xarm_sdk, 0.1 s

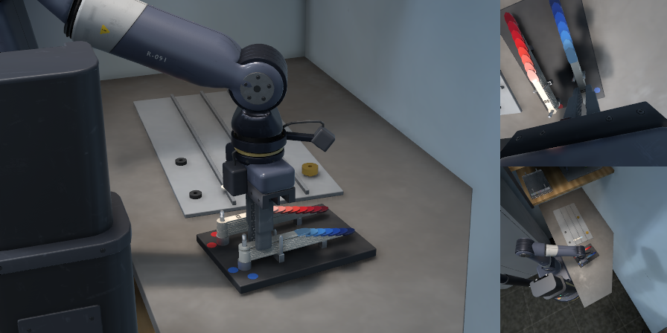R -44 -276 837, 0 0 -100, -99 -13 0, 11. Base. Camera -954 25 1402, 86 -27 -43, -31 -95 -1
arm.set_servo_cartesian([-44.1, -276.0, 837.3, 179.9, -0.1, -82.3])
arm.set_gripper_position(84)
base.move(0.0, 0.0, 0.0)

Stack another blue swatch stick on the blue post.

arm.set_servo_cartesian([-43.5, -276.0, 837.2, 180.0, -0.1, -81.8])
arm.set_gripper_position(162)
base.move(0.1, 0.0, 0.0)
